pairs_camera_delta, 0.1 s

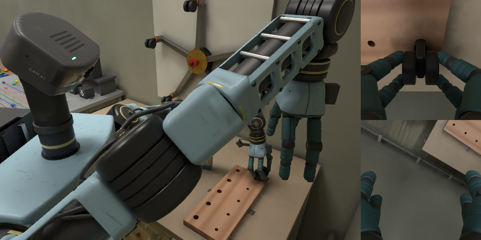R 191 51 449, 1 89 46, 15 -46 88, 112, tips 19 -66 131, 19 66 131, -19 66 131, -19 -66 131. L 320 204 996, 20 93 32, 62 -37 69, 38, tips 19 26 130, 19 -27 131, -19 -27 131, -19 27 131. Base. Camera 715, -1 -89 -46

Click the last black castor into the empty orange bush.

R: position x=+0 y=+0 z=+0 | L: position x=+1 y=-8 z=-4 grip=-16 thumb thumb_x=+0 thumb_y=-31 thumb_z=-15 index index_x=+0 index_y=+46 index_z=-27 middle middle_x=+0 middle_y=+47 middle_z=-28 ring ring_x=+0 ring_y=-44 ring_z=-26 | base forward=+0 left=+0 turn_left=+0.0
